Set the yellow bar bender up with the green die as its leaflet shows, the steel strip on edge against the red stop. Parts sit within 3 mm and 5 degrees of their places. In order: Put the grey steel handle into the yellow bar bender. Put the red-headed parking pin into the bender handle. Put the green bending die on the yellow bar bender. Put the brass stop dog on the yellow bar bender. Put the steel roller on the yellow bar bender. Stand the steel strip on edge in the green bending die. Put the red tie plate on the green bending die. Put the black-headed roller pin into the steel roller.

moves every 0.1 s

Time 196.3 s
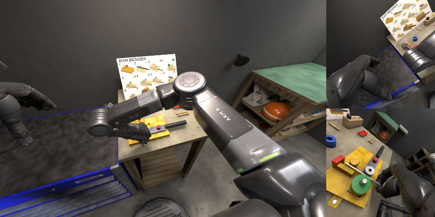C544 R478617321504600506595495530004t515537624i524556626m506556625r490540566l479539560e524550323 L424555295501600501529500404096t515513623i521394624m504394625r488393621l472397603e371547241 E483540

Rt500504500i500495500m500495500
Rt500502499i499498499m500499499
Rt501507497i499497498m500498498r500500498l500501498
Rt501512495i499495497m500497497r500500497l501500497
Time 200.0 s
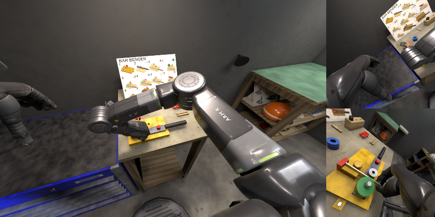C544 R477617324504600506595495530000t515538624i524553625m506553625r490543556l478542550e524550322 L424555295501600501529500404096t515513623i521394624m504394625r488393621l472397603e371548241 E483540

R501497500t500499500
R501496499t500499500i500502500m500502500
R502493499t500498500i500502500m500502500
R502483500500499500500t500496500i500505500m500505500e501481498
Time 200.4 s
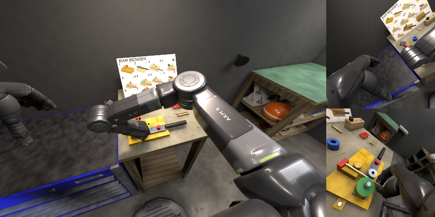C544 R477616324504600506595495530004t514536624i524555625m506555625r490543556l478542550e524549322 L424555295501600501529500404096t515513623i521394624m504394625r488393621l472397603e371547241 E483540

R504474503500496500500t500490500i500511500m500511500r500499502l500499501e504473498
R509473510500490500500t501485501i500516500m500516500r500498506l501498505e514479502
R517479519499485500500t501482500i500518500m500518500r500498504l500498504
R522488526499482500500t500481500i500518500m500518500r500498506l501499506
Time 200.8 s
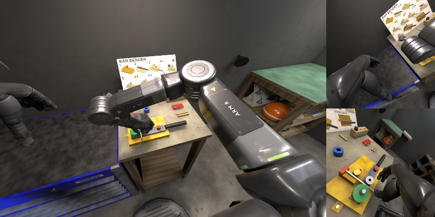C543 R480606329503600506591495542036t515521624i524572626m506572625r490541560l478540554e530541324 L424556295501600501529501404096t515513623i521394624m504394625r488393621l472397603e371548241 E483540

R524496530500481499500t500483500i500516500m500516500r500499505
R524501530500481499500t500490500l501500504
R524502530500481500500r500500502l500500502
R524502530500481500500r500500501
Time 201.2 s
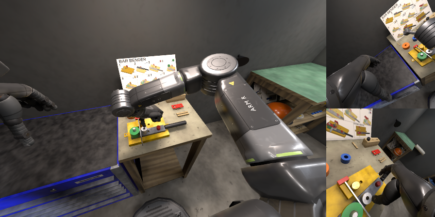C543 R489606341502600506575495565067t515506624i524588626m506588625r490540565l479539559e544537326 L424556295501600501529500404096t515513623i521394624m504394625r488393621l472397603e370548241 E483540

R524503530500481500500
R524502530500481500500
R524502530500482500500
R525502530500482499500
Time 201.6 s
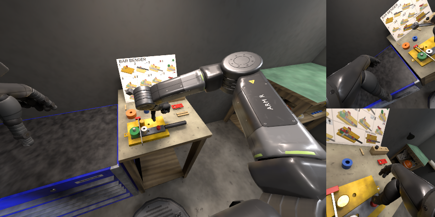C543 R497607353501600506557495582068t515505624i524588626m506588625r490540566l479539559e560536326 L424556295501600501529500404096t515513623i521394624m504394625r488393621l472397603e370548241 E483540

R524502530500482499500
R524502530500481500500
R524502530500481500500
R525502530500481500500
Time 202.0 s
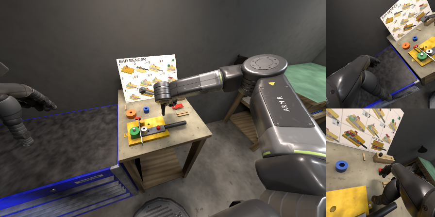C543 R508609367500600505530495595068t515505624i524588626m506588625r490540566l479539559e574537324 L424556295501600501529500404096t515513623i521394624m504394625r488393621l472397603e370548241 E483540

R524502530500481500500
R524502530500482500500
R524502530500481500500
R524502530500481500500
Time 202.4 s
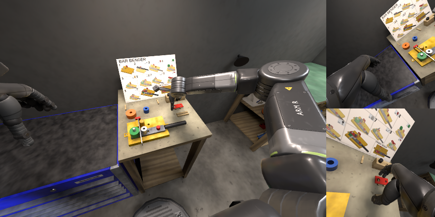C543 R517610379500600504507496600068t515505624i524588626m506588625r490540566l479539559e586540320 L423556295501600501529500404096t515513623i521394624m504394625r488393621l472397603e370548241 E483540

R524502530500481500500
R522503528500483500500
R520506525500484500500
R513510517500488500500
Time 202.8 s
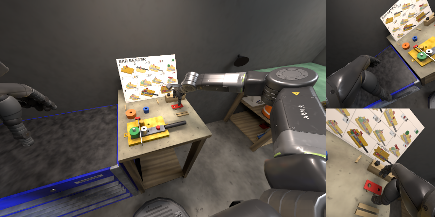C544 R527613392499600503477497597068t515505624i524588626m506588625r490540566l479539559e592543318 L423556295500600501529500404096t515513623i521394624m504394625r488393621l472397603e370548241 E483540

R506512507500493500500
R502509501
hold
hold
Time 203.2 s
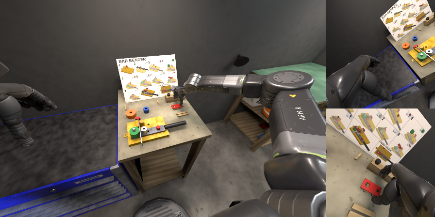C544 R529616394499600503471497596068t515505624i524588626m506588625r490540566l479539559e592546318 L424556295500600501529500404096t515513623i521394624m504394625r488393621l472397603e370548241 E483540

hold
hold
hold
hold
R499498499
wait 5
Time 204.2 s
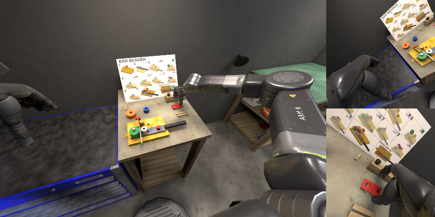C544 R529616394499600503471497596068t515505624i524588626m506588625r490540566l479539559e592545318 L423556295500600501529500404096t515513623i521394624m504394625r488393621l472397603e370548241 E483540

hold
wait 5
R500507499501499500500t500505500i500497500m500496500e498499501
R500515498t500506500i500496500m500495500e497503502
R500519498t500506500i500496500m500495500
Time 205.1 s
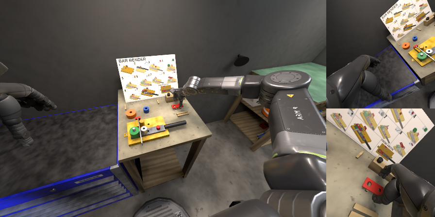C544 R529619394499600503471497596061t515509624i524586626m506585625r490540566l479539559e591546319 L423556295500600501529500404096t515513623i521394624m504394625r488393621l472397603e370548241 E483540

R500516499t500505500i500496500m500495500
R500514499t500504500i500496500m500495500
R500509499t500504500i500495500m500495500
R500505500t500504500i500495500m500495500
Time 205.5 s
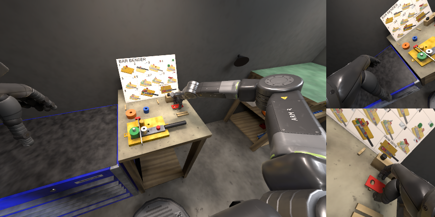C544 R528626394499600503471496596049t515515624i524579626m506578625r490540566l479539559e590549319 L424556295500600501529500404096t515513623i521394624m504394625r488393621l472397603e370548241 E483540

R500502500t500504500i500495500m500495500
R499500501t500504500i500495500m500495500
R499499502t500504500i500495500m500495500
Rt500499500i500494500m500495500
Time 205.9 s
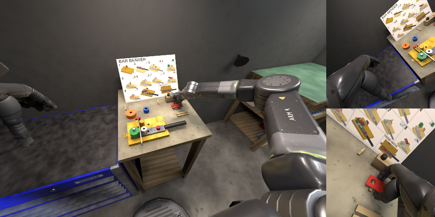C543 R528627395499600503471496596039t515518624i524573626m506571625r490540566l479539559e590549320 L423556295500600501529500404096t515513623i521394624m504394625r488393621l472397603e370548241 E483540

Ri500494500m500495500
Ri500494500m500495500
Ri500494500m501495500
Rt500499500i500494500m501500500
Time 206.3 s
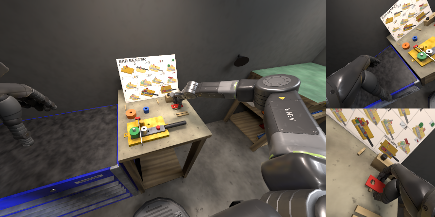C544 R528627395499600503471496596035t515516624i524566626m506566625r490540566l479539559e590549320 L423556295500600501529500404096t515513623i521394624m504394625r488393621l472397603e370548241 E483540

Ri500494500m500501500
Rt500505500i500498499m500498499
Rt501511499i499497499m500495499r500500498l500500499
Rt501516498i499495498m500493498r500500497l501500497
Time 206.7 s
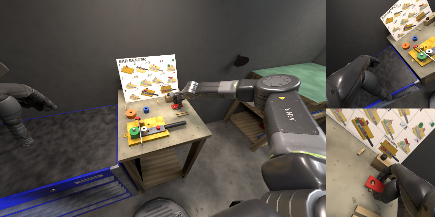C544 R528627395499600503471496596032t515518624i524565626m507565625r490540565l478539559e590549320 L424556295500600501529500404096t515513623i521394624m504394625r488393621l472397603e370548241 E483540

Rt501512498m499495498r500500497
Rt501509499m499496499r500500497l501501497
Rr500500497
Rr500500497l500500498
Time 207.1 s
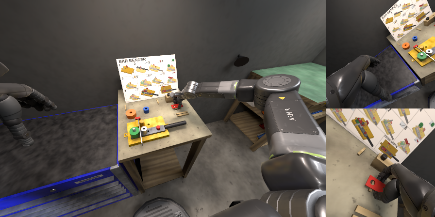C544 R528627395499600504471496596032t515518624i524564626m506565625r490540561l479540555e590549320 L424556295500600501529500404096t515513623i521394624m504394625r488393621l472397603e370548241 E483540

Rr500500497l500500498
R501497499
R500486499i499495499r500501497l500501498
R498474497
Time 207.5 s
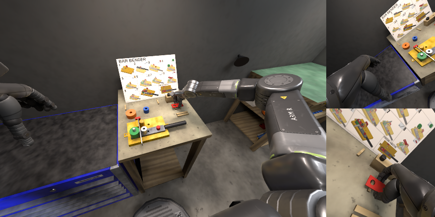C544 R528623395499600503471496596032t515518625i523565626m506565625r490541558l479541553e590549320 L424556295500600501529500404096t515513623i521394624m504394625r488393621l472397603e370548240 E483540

R489466487
R479467476t501510498m500496498r499501499l500501499
R470475467t501511498i500494498m500495498
R465485462t501513498i499493498r500502499
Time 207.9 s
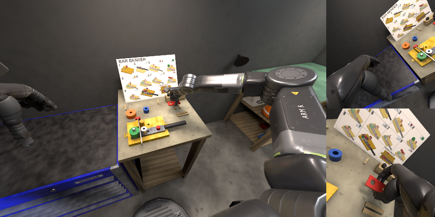C543 R519612385499600504471496596032t515518624i524564626m506565625r490542556l478542552e591543318 L423556295500600501529500404096t515513623i521394624m504394625r488393621l472397603e370548241 E483540

R464491461l500500499e488491504
R464492461m500494498e484488505
R464492459
R465491460t500513498
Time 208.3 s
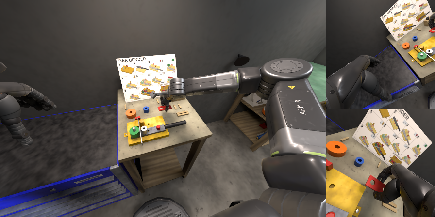C544 R504609368499600504471496596032t515518624i523564626m506564625r490543556l478542551e585538320 L424555295501600501529500404096t515513623i521394624m504394625r488393621l472397603e370548241 E483540

R464491459
R464491459
R464492460
R464492460
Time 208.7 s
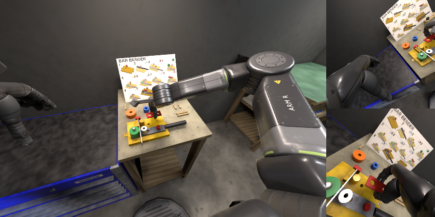C544 R488606352499600504471496596032t514518624i523564626m506565625r490543556l478542551e574535323 L424555295500600501529500404096t515513623i521394624m504394625r488393621l472397603e370548241 E483540

R466492462
R467492463e463490503
R472494467e465491501
R477497473
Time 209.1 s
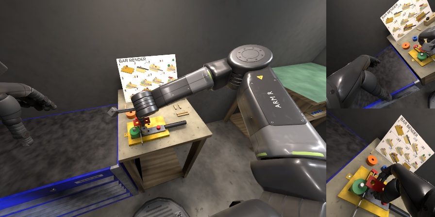C544 R475604338499600504471496596032t514518624i523564626m506565625r490543556l478542551e559532325 L424556295501600501529500404096t515513623i521394624m504394625r488393621l472397603e370548241 E483540

R486505483
R494511491
R500509497
hold
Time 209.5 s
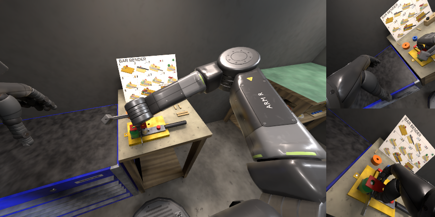C544 R472607334499600504471496596032t514518624i523564626m506565625r490543556l478542551e554533326 L424556295501600501529500404096t515513623i521394624m504394625r488393621l472397603e371548241 E483540

hold
hold
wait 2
R502499500
hold
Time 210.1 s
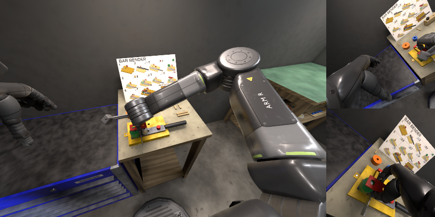C544 R472607334499600504471496596032t514518624i523564626m506565625r490543556l478542551e554534326 L424556295501600501529500404096t515513623i521394624m504394625r488393621l472397603e370548241 E483540

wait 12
R502499499
hold
R502500499
R501502499
R501504499
